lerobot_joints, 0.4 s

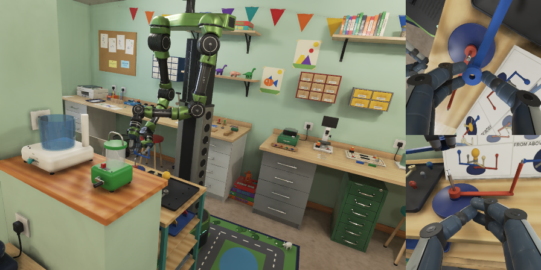R joints -12 -24 67 108 -52 -33, 334 -60 828, 86 34 -37, 37 -93 0, 0, tips 0 -3 144, 12 5 146, -12 5 146. L joints -39 -1 90 -36 -80 -101, 420 19 897, -4 -3 -100, 81 58 -5, 19, tips 0 19 145, 12 -17 146, -12 -18 146. Torso joints 800. Base. Camera 1191 1171 1443, -74 -61 -29, -66 75 11
{"right_j1.pos": -12.4, "right_j2.pos": -24.0, "right_j3.pos": 67.3, "right_j4.pos": 107.7, "right_j5.pos": -51.9, "right_j6.pos": -32.6, "right_grip.pos": 0, "right_thumb_x.pos": 0.0, "right_thumb_y.pos": -3.4, "right_thumb_z.pos": 144.2, "right_index_x.pos": 11.5, "right_index_y.pos": 4.8, "right_index_z.pos": 145.8, "right_middle_x.pos": -11.5, "right_middle_y.pos": 4.8, "right_middle_z.pos": 145.8, "left_j1.pos": -39.2, "left_j2.pos": -0.9, "left_j3.pos": 89.6, "left_j4.pos": -36.5, "left_j5.pos": -79.5, "left_j6.pos": -101.4, "left_grip.pos": 15, "left_thumb_x.pos": 0.0, "left_thumb_y.pos": 18.6, "left_thumb_z.pos": 144.9, "left_index_x.pos": 11.5, "left_index_y.pos": -17.2, "left_index_z.pos": 146.1, "left_middle_x.pos": -11.5, "left_middle_y.pos": -17.6, "left_middle_z.pos": 145.8, "t1.pos": 799.5, "forward.pos": 0.0, "left.pos": 0.0, "turn_left.pos": 0.0}

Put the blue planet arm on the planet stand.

{"right_j1.pos": -12.4, "right_j2.pos": -24.0, "right_j3.pos": 67.3, "right_j4.pos": 107.7, "right_j5.pos": -51.9, "right_j6.pos": -32.6, "right_grip.pos": 0, "right_thumb_x.pos": 0.0, "right_thumb_y.pos": -2.7, "right_thumb_z.pos": 144.0, "right_index_x.pos": 11.5, "right_index_y.pos": 3.9, "right_index_z.pos": 146.0, "right_middle_x.pos": -11.5, "right_middle_y.pos": 3.9, "right_middle_z.pos": 146.0, "left_j1.pos": -41.1, "left_j2.pos": -0.6, "left_j3.pos": 84.4, "left_j4.pos": -38.2, "left_j5.pos": -78.1, "left_j6.pos": -97.7, "left_grip.pos": 3, "left_thumb_x.pos": 0.0, "left_thumb_y.pos": 9.3, "left_thumb_z.pos": 141.5, "left_index_x.pos": 11.5, "left_index_y.pos": -10.5, "left_index_z.pos": 144.0, "left_middle_x.pos": -11.5, "left_middle_y.pos": -10.4, "left_middle_z.pos": 144.1, "t1.pos": 799.5, "forward.pos": 0.1, "left.pos": -0.1, "turn_left.pos": 0.0}
